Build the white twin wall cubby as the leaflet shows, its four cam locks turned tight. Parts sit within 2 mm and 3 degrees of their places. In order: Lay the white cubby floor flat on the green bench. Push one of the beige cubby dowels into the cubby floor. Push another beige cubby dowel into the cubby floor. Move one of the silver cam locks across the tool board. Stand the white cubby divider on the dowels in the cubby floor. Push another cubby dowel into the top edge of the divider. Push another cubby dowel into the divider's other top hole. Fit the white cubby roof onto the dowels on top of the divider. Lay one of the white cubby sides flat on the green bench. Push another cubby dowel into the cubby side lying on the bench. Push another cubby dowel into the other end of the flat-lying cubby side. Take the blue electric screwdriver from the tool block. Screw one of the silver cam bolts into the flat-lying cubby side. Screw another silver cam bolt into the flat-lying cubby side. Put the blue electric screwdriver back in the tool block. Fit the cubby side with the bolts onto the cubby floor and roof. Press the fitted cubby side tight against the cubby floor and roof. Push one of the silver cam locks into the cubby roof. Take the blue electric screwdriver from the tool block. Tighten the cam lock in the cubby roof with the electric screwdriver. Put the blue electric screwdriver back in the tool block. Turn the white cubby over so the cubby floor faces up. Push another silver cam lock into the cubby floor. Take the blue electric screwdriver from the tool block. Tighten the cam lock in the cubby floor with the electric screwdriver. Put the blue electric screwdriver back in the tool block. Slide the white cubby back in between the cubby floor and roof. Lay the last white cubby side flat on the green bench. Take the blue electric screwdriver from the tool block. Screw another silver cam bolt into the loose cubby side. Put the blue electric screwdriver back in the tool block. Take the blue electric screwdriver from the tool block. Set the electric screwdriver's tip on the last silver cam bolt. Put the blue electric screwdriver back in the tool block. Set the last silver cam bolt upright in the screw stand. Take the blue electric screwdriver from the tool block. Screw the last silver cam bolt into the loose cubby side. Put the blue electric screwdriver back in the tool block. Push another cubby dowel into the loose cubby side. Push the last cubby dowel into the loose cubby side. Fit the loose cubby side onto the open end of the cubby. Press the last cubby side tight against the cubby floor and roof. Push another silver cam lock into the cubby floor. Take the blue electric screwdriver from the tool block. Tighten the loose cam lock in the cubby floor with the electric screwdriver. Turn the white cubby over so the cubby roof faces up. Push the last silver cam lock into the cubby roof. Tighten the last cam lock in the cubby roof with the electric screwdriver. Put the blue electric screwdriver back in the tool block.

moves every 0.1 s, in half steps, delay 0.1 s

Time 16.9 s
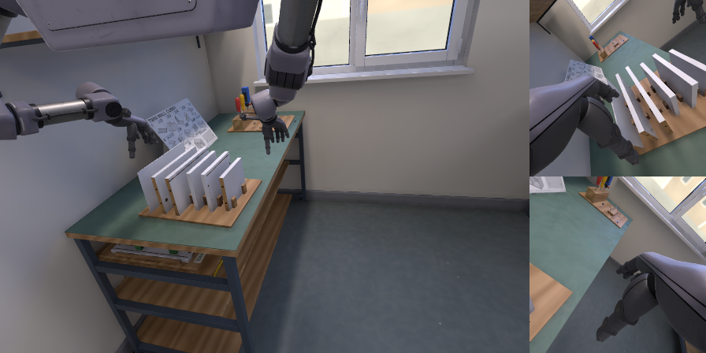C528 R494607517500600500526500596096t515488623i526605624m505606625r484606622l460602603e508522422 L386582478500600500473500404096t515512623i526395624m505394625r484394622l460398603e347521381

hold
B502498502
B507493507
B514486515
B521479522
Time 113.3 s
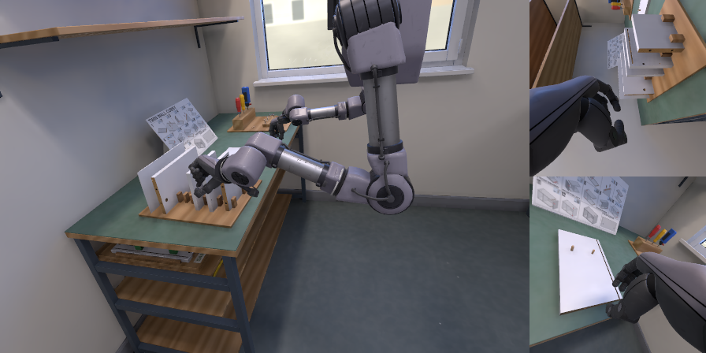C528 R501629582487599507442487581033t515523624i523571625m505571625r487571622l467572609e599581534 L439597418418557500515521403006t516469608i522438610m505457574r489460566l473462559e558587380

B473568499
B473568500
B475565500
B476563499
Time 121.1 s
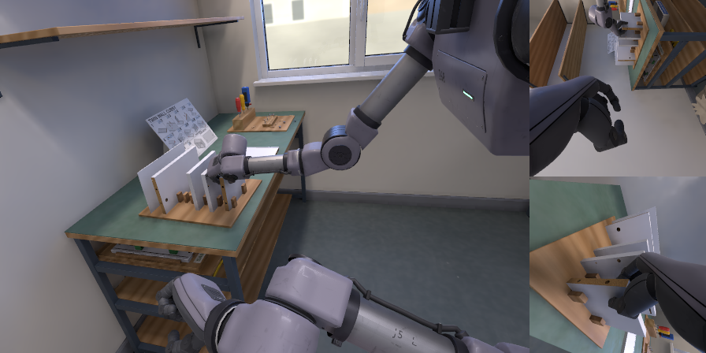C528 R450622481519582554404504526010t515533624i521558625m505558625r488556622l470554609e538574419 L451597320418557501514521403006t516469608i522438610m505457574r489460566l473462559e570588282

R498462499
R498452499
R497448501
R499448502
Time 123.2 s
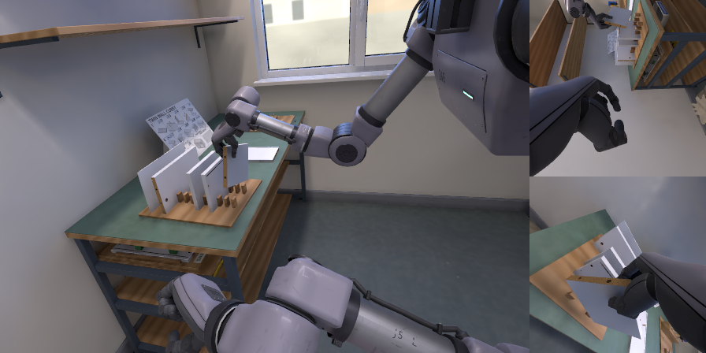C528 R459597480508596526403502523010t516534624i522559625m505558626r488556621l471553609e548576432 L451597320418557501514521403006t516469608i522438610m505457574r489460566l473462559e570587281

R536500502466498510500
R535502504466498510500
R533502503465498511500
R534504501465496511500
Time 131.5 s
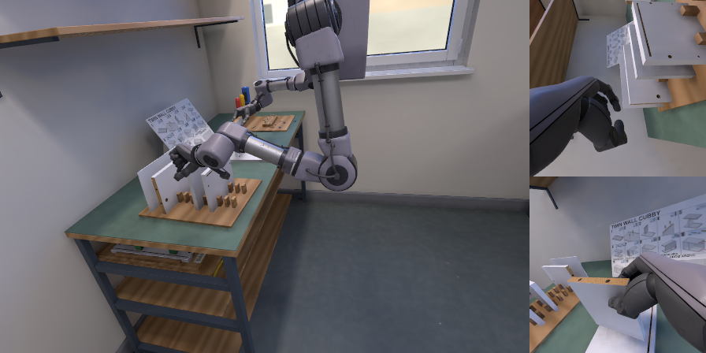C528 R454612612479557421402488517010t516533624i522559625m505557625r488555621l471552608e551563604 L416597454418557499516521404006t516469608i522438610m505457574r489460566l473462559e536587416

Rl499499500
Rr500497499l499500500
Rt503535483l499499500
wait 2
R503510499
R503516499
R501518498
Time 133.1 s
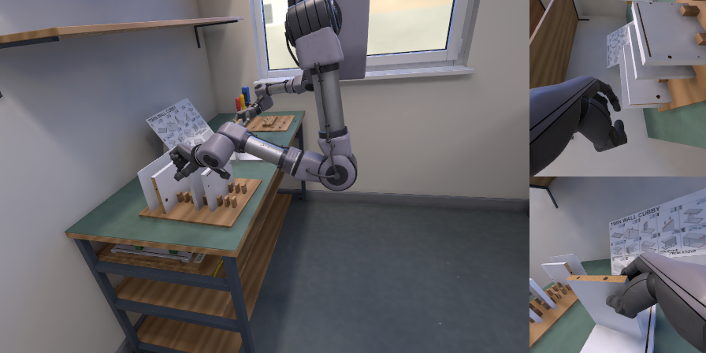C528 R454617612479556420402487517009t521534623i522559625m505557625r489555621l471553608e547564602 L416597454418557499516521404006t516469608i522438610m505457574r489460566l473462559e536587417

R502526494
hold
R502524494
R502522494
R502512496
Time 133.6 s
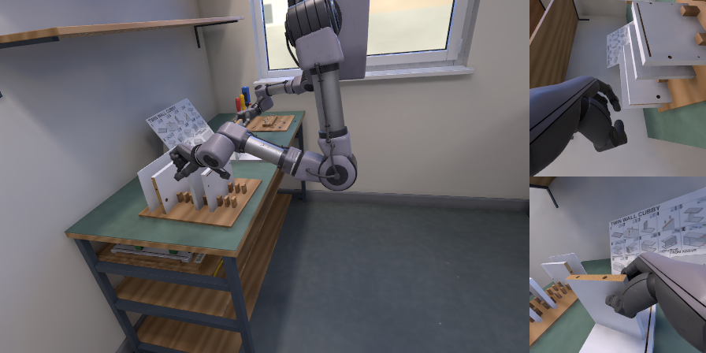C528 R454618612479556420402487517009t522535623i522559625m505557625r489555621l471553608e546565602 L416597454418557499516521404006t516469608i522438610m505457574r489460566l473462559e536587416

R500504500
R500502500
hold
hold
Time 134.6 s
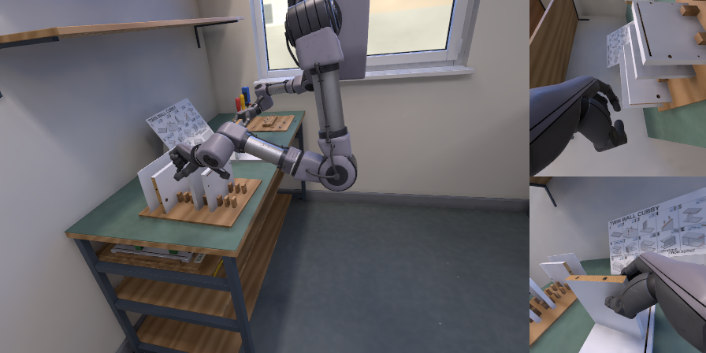C528 R454617612479557421402488517013t521532624i522561626m505559626r488557621l470554608e547564602 L416597454418557499516521404006t516469608i522438610m505457574r489460566l473462559e536588416

Ri500501500m500501500l500502500
Rt499496500i500505500m500506500r500505500l499506500
Rt496492500i501508500m500510500r499510500l497513501
Rt495489500i501510499m500511499r499513500
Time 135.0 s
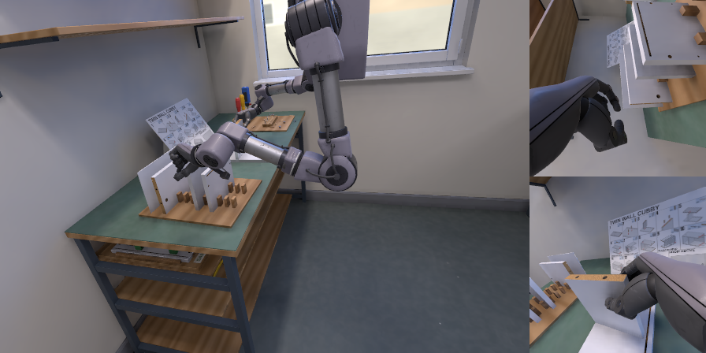C528 R454618612479557421402488517021t520529624i522565626m505564626r488562621l469560609e547564602 L416597453418557499516521404006t516469608i522438610m505457574r489460566l473462559e536588416

Ri501508499m500509499r499511500l498510501
Rr499507500l498508500
Rt499499500i500502500
hold
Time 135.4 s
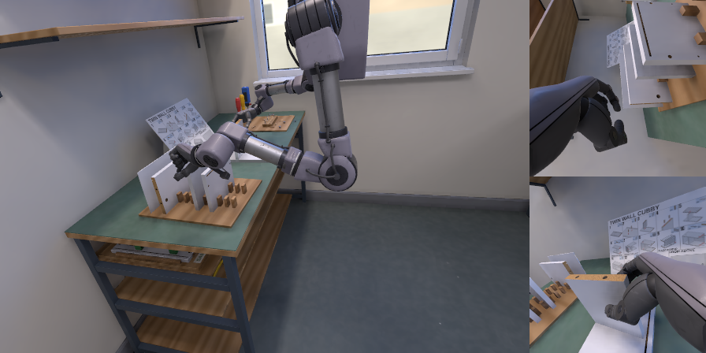C528 R454618612479557421402488517038t516520624i523573625m505573625r487573621l467572609e547564602 L416597453418557499516521404006t516469608i522438610m505457574r489460566l473462559e536587416

hold
hold
Rt499500500
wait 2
R505484524
R511468546
R515462554
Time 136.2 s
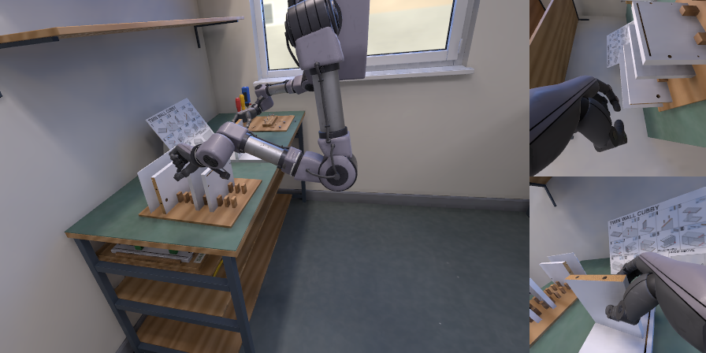C528 R454616615479557421402488517038t515521624i523573625m505573625r487573621l466574609e547562605 L416597453418557499516521404006t516469608i522438610m505457574r489460566l473462559e536587416

R514468545
R509478530
R504488517
hold
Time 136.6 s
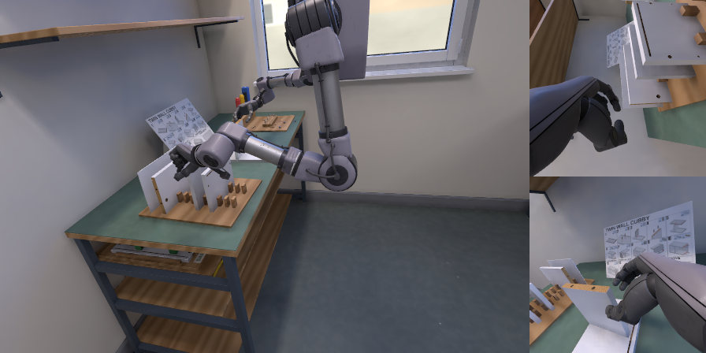C528 R457609624479557421402488517038t515521624i523573625m505573625r487573621l466574609e546558608 L416597453418557499516521404006t516469608i522438610m505457574r489460566l473462559e536587416

R499498502
hold
R500500500
hold
hold
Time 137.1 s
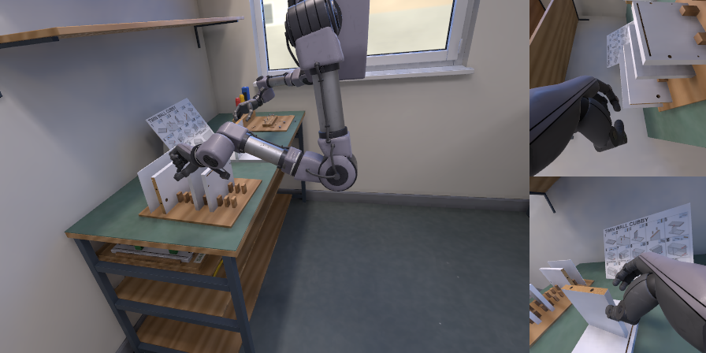C528 R457609624479557421402488517038t515521624i523573625m505573625r487573621l466574609e546558608 L416597453418557499516521404006t516469608i522438610m505457574r489460566l473462559e536587416

Rt500499501i500501501m500499500
Rt500492502i501509502m500491496r500495498l500499500
Rt500481502i502520502m500478480r502479487l503485496
Rt500473499i502527499m500472461r502468466l506467480
Rt500475497i502522497m500481456r501473451l506466462
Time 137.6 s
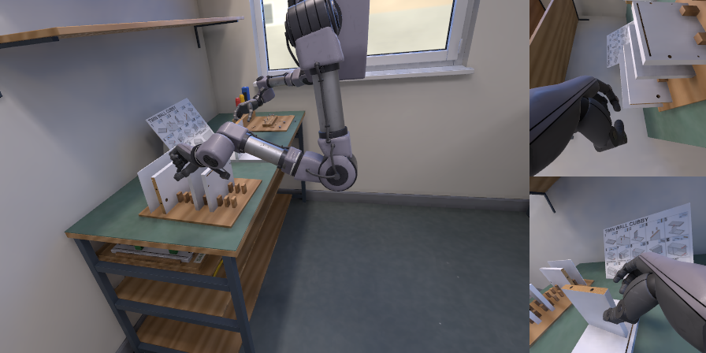C528 R457609624479557421402488517053t515503626i525592627m505551605r488552607l470557604e546558608 L416597453418557499516521404006t516469608i522438610m505457574r489460566l473462559e536587416

Rr500489462l503481459
Rm500498490r500500481l501495472
Rm500500496r500499494l500501488
Rm500500498r500499496l500500494
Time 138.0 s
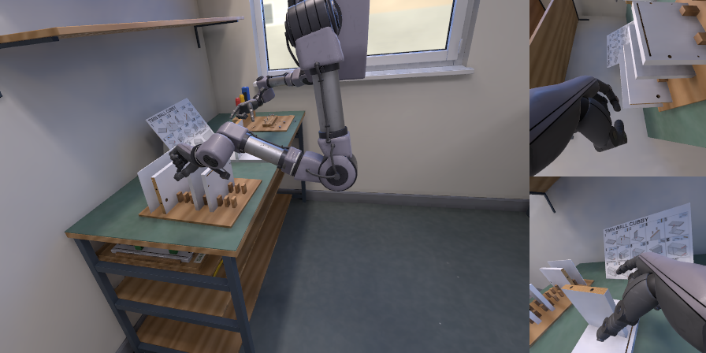C528 R457609624479557421402488517071t515488623i526604624m505543577r489541569l473537563e546558608 L416597453418557499516521404006t516469608i522438610m505457574r489460566l473462559e536587416

B501497500
Rl500500498 B506487500
B513473499
B519460499
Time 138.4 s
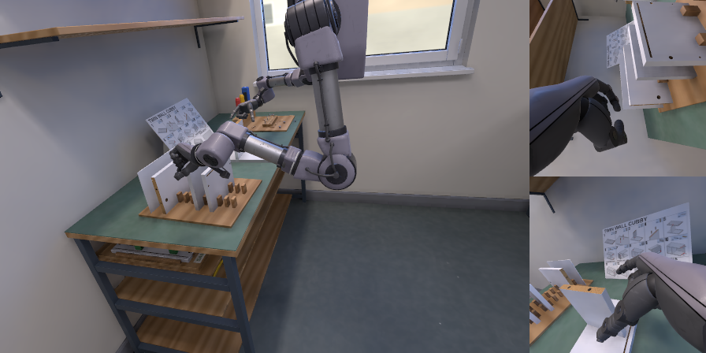C528 R456610629479557421402488518071t515488623i526604624m505543574r489540566l473537559e545558614 L415597459418557499515521403006t516469608i522438610m505457574r489460566l473462559e535587422

B522451499
B524447500
B523450499
B520459499
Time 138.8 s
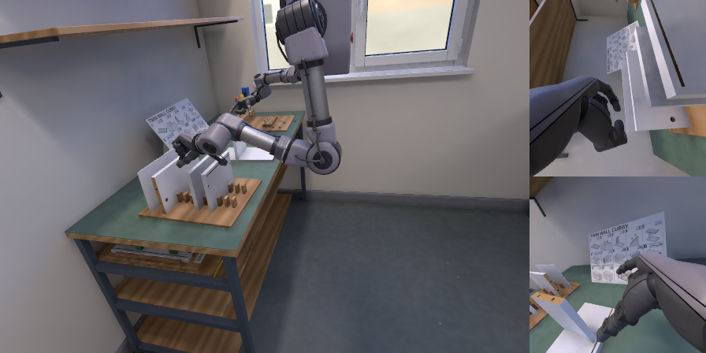C528 R452609654479557421402488518071t515488623i526604624m505543574r489540566l473537559e541558637 L411597484418557500515522404006t516469608i522438610m505457574r489460566l473462559e530587446

B514470500
B508483500
hold
hold
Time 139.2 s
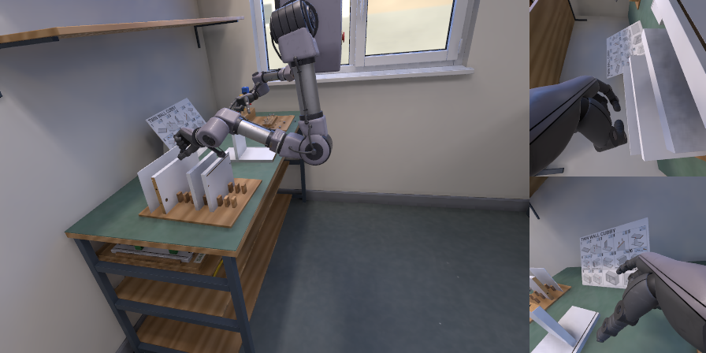C528 R450609664479557421402488518071t515488623i526605624m505543574r489540566l473537559e539558647 L409597493418557500515521404006t516469608i522438610m505457574r489460566l473462559e528588455

hold
hold
hold
hold
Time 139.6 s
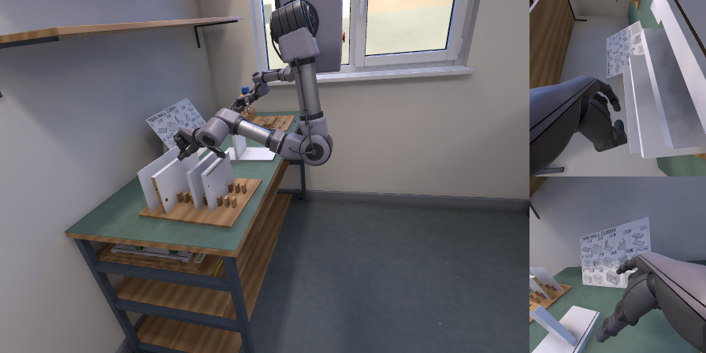C528 R450609663479557421402488518071t515488623i526605624m505543574r489540566l473537559e539558646 L409597492418557500515521403006t516469608i522438610m505457574r489460566l473462559e528587455

hold
R512508507501514492500t500503501i499492501
R524516514504526484500t501507501i499488501
R533520516506532481500t501510501i499487501
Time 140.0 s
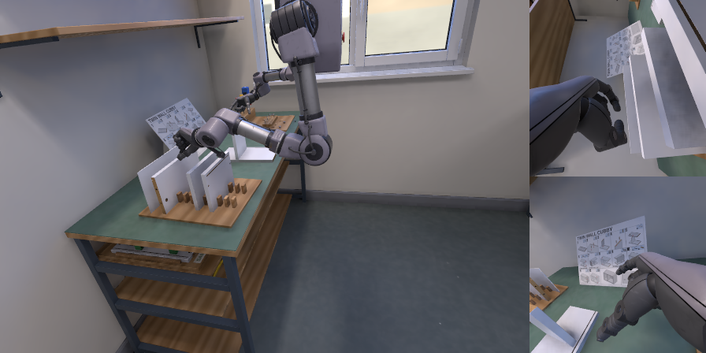C528 R452611664475560424404493527065t515490624i525597625m505543574r489540566l473537559e546557647 L409597492418557500515521403006t516469608i522438610m505457574r489460566l473462559e528587455

R528518516505532483500t500511501i499489496
R526516515505532483500t500510499i499489491
R528518516506532481500t500511494i500489487
R529518514505530483500t500511489i499490488
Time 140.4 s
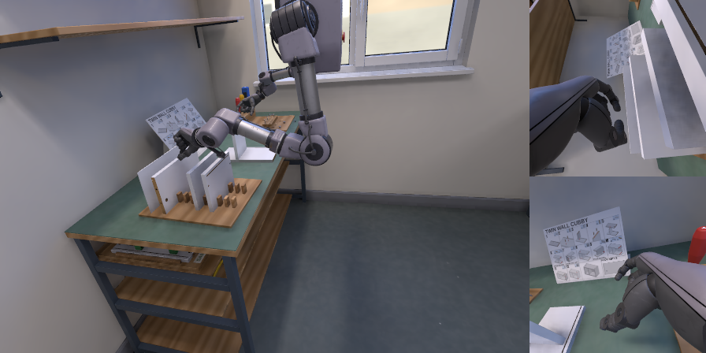C528 R458615668467567434413505549043t515505623i524581617m505543574r489540566l473537559e560552649 L409597492418557500515521403006t516469608i522438610m505457574r489460566l473462559e528587455

R528518516505530483500t500511485i499491493
R528518516506532481500t500510489i499490497
R527518513503532482500t500510494i499490499
R525518513503532482500t500510498i499490499
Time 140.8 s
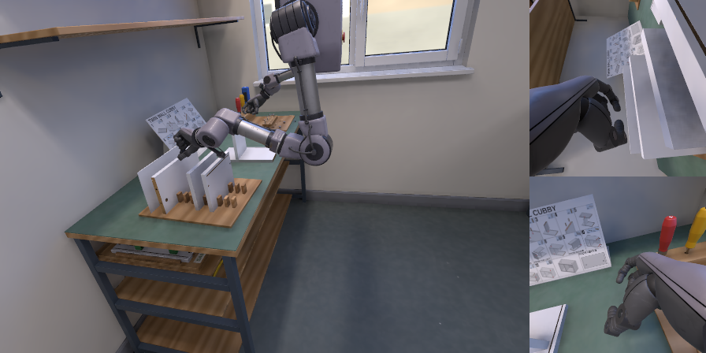C528 R464619672462574444427513567023t516518609i523569610m505543574r489540566l473537559e568549648 L409597492418557500515521403006t516469608i522438610m505457574r489460566l473462559e528587455

R526518515505532483500t500510500i500495500
R526518515505532483500t500508500
R525518517506532481500t501502499i500496498m500500499r500500499l500500499
R525518517506534481500t500495500i500499500m500500501r500501500l500501500
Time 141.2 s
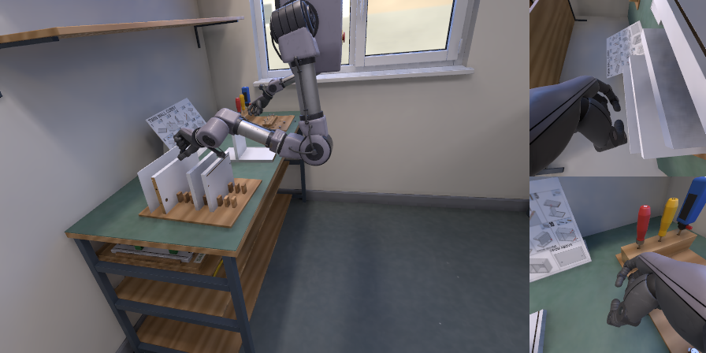C528 R469623676461581456447519583010t516528609i522563609m505544574r489540566l473537559e573552645 L409597492418557500515521403006t516469608i522438610m505457574r489460566l473462559e528587455

R526518515505534483500t500497500i500499500m500500501r500501500l500500501
R526518515505532483500t499502500r500500501l500500501
R525518517506532481500
R524518516506532481500t500505500m500500499
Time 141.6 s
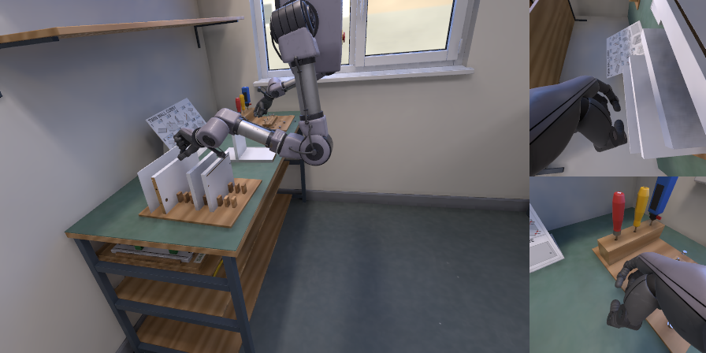C528 R475627680463588469472521593011t515527608i522562609m505543575r489540566l473538560e573557640 L409597492418557500515521403006t516469608i522438610m505457574r489460566l473462559e528587455

R524518514506532481500t501506498i500494498r500500499l500500499
R524518514505530483500t502513495i499487494m500500497r500500497l500500497
R525518517506532481500t500501500i500501500m500500501r500500499l500500499
R524518516506530481500m500500501r500500501l500500501
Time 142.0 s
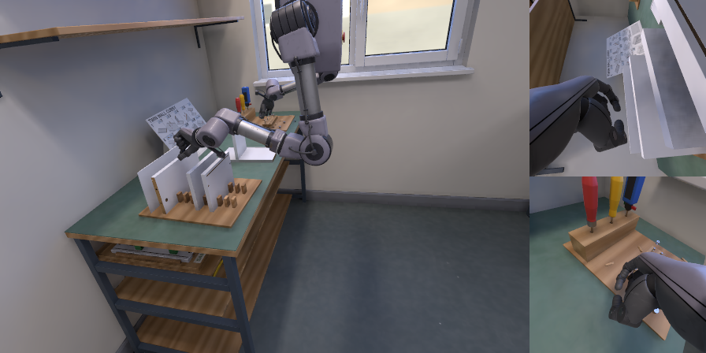C528 R481631684470593480497520598000t517537605i522554606m505544573r489540565l473538558e570563635 L409597492418557500515521403006t516469608i522438610m505457574r489460566l473462559e528587455

R522518515506530481500i501508504
R524520516506532481500r500500501l500500501
R524518516505532483500
R523518514503530482500
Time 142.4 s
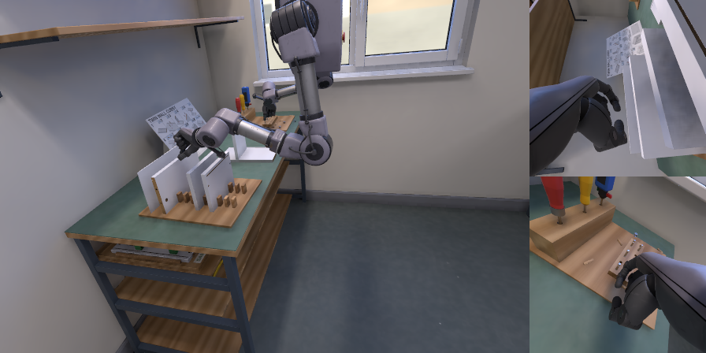C528 R486635688479597490522515596007t515531608i522562610m505544575r489540566l473538560e563570630 L409597492418557500515521403006t516469608i522438610m505457574r489460566l473462559e528588455

R524520516504532480500
R524520516506532481500
R522518515506530481500
R522518515505528483500
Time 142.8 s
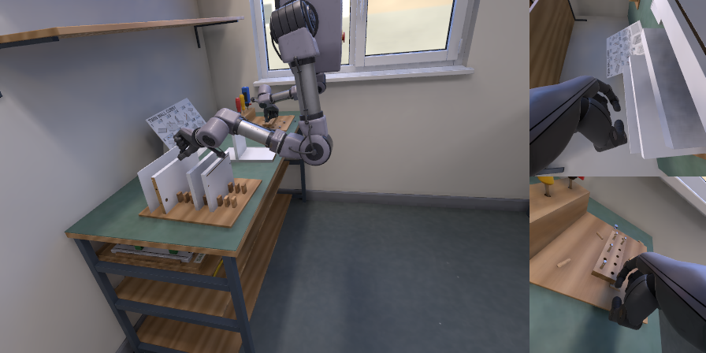C528 R492639691491600497545507589007t515531608i522562610m505544575r489540566l473538560e553575626 L409597492418557500515521403006t516469608i522438610m505457574r489460566l473462559e528588455

R518516514504526484500
R514510508503518488500
R507506503502510494500
R506502502502504496500
